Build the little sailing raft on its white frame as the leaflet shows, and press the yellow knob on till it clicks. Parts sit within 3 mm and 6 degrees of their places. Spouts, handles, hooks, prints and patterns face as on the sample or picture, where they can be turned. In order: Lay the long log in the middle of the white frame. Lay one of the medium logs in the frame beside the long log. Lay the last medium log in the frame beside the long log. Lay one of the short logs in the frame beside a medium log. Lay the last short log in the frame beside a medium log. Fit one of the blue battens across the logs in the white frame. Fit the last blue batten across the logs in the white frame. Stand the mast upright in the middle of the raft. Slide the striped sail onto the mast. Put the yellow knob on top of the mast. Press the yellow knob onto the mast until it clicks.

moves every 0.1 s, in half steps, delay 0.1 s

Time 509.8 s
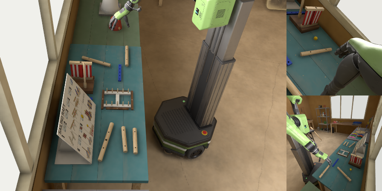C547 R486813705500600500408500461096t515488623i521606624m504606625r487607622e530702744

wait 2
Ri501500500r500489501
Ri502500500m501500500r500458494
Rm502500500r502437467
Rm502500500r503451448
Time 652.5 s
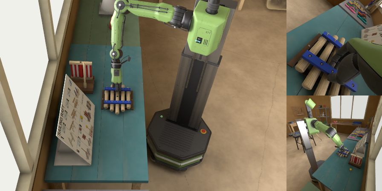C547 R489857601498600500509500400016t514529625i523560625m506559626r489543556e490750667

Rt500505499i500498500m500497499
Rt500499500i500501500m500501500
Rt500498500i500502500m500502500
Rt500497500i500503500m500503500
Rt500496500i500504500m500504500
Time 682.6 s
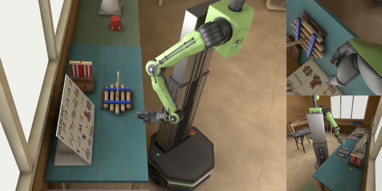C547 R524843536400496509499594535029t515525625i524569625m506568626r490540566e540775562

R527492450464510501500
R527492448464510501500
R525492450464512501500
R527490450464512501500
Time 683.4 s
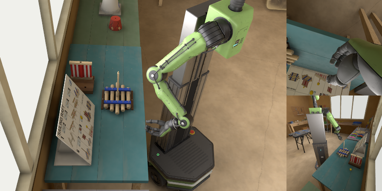C547 R536839515404505527500598481029t515525625i524569625m506568626r490540566e541776550

R528486454465514497500
R528484454465514497500
R528482454465514497500
R528482454465514495500
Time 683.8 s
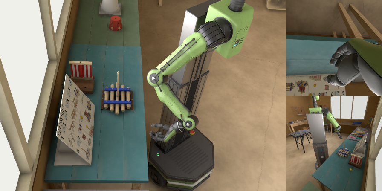C547 R542837506407514534499591459029t515525625i524569625m506568626r490540566e541776546

R528480454465514495500
R528480456467514495500
R528478456467514495500
R526478456467516493500
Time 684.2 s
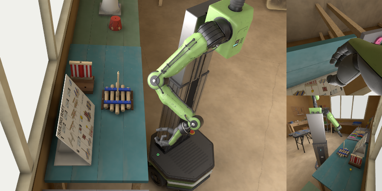C547 R549832495413530539496575434029t515525625i524569625m506568626r490540566e542775538

R526476456467516493500
R528474458467516493500
R528474458466516491500
R526474458466514491500
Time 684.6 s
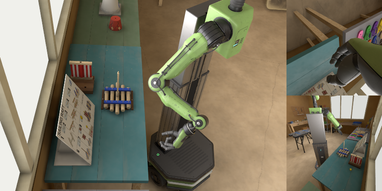C547 R555828485420545540491557418029t515525625i524569625m506568626r490540566e543774533

R526472458468514490500
R527470460468516488500
R527468460468516488500
R527468460468516488500
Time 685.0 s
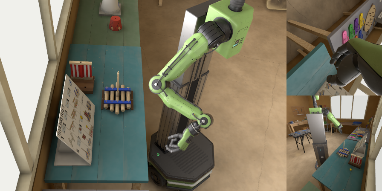C547 R561823477428559536486539409029t515525625i524569625m506568626r490540566e543773529

R527466460468516488500
R525464462468516486500
R525464462468514486500
R525464464470514486500
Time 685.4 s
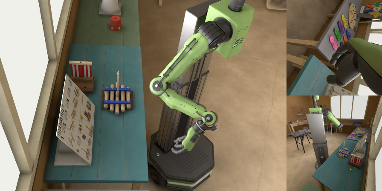C547 R567816468438574528477517404029t515525625i524569625m506568626r490540566e544771524

R525460464470516486500
R523460466469516484500
R523460466469514484500
R523458466469514484500
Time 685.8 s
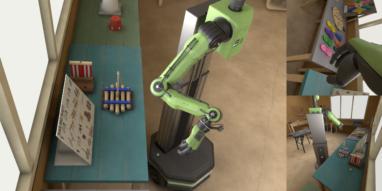C547 R574807459452586514466497406029t515525625i524569625m506568626r490540566e544768518

R522458471471514484500
R521460475473514484500
R515470480480510489500
R508480487489506492500
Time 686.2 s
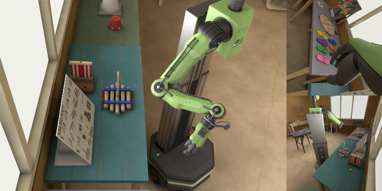C547 R578799453462593502456484411029t515525625i524569625m506568626r490540566e544766514

R503492495
R500498500498500498500
hold
R500500500500500500500
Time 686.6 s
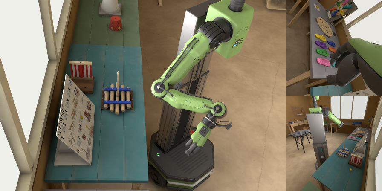C547 R579798452465594499454482413029t515525625i524569625m506568626r490540566e544766513

hold
B500500496
B499500489
B498500480
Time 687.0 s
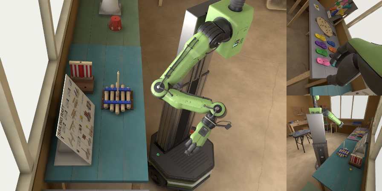C547 R578798452465594500454482413029t515525625i524569625m506568626r490540566e544766514

R498498502 B498500472
B497500465
R498500502 B496500458
B496500451
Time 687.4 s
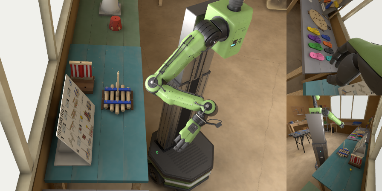C547 R564798457465594503446482418029t515525625i524569625m506568626r490540566e538766520

B496500445
B495500439
B495500434
B494500429
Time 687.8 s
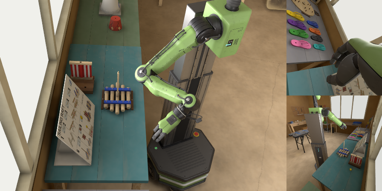C547 R540798470466594509433482428029t515525625i524569625m506568626r490540566e525766536

B494500425
B494500422
B493501420
B493501418
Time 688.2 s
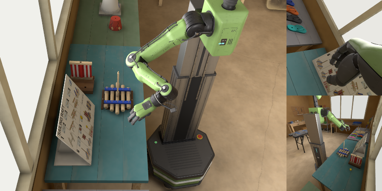C547 R509798497469594517416482448029t515525625i524569625m506568626r490540566e511766568

R498498502500502500500 B493501417
B493501417
B493501418
B494501419
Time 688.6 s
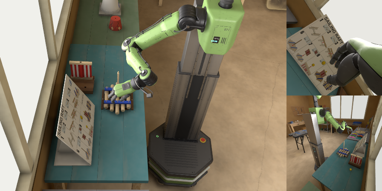C547 R487798530475594525406482472029t515525625i524569625m506568626r490540566e506766598

B494501422
R502500500 B494501425
B494501429
B494500433
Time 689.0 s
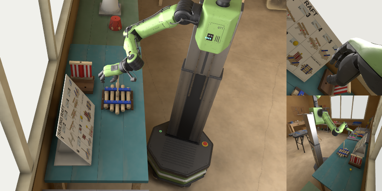C547 R475798560480594529402482491029t515525625i524569625m506568626r490540566e507766619

B495500438
B496500443
B496500449
B496500456
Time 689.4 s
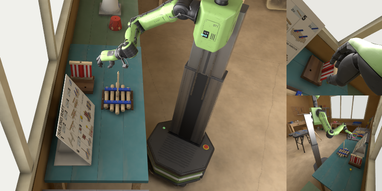C547 R470798589486594532402482510029t515525625i524569625m506568626r490540566e513766642

R500498498500498500500 B497500464
B498500471
B498500478
B499500486
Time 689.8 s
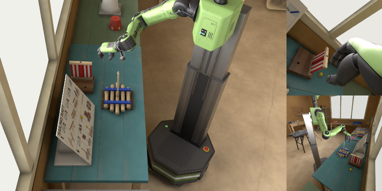C547 R470798606489594533403482519029t515525625i524569625m506568626r490540566e518766655

R500500498
hold
hold
hold
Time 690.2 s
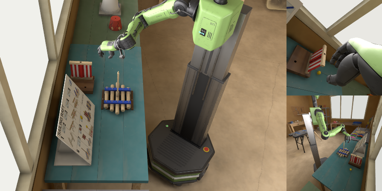C547 R469798608490594534404482520029t515525625i524569625m506568626r490540566e519766658

hold
hold
R490500501498504502500t500498500i500502500m500502500
R476502501496512503500
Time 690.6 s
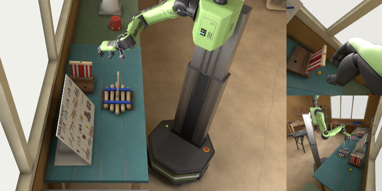C547 R469798608490594534404482521029t515525625i524569625m506568626r490540566e519766657

R458504504495520505500
R445504508493528505500
R439504513491532507500
R438504515489534508500
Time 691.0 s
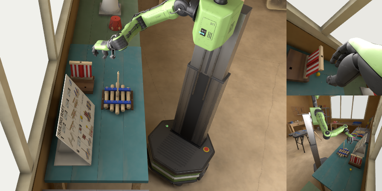C547 R458799609493595530411480541033t515523625i524570625m506570626r490540566e516766651

R440502517489534508500
R442500518489536508500
R446502520489536508500
R449502522489534508500
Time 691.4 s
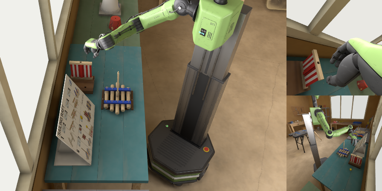C547 R446800612495597524424480562033t515523625i524570625m506570626r490540566e513766646

R453504523489534508500
R457504524489534506500
R463504523490534503500
R467504523490536503500
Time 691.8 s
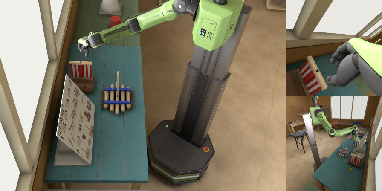C547 R436801617497598517444484581033t515523625i524570625m506570626r490540566e508764638

R471506522490536503500
R475508522490534503500
R479508521490534503500
R484508518490536501500
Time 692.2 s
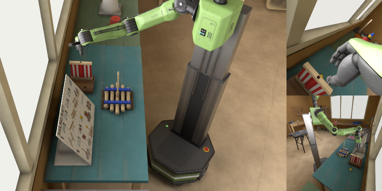C547 R429803622499600509472491595033t515523625i524570625m506570626r490540566e503759629

R488510516490534501500
R494510513492532501500
R497508510494524499500
R501504506496514499500
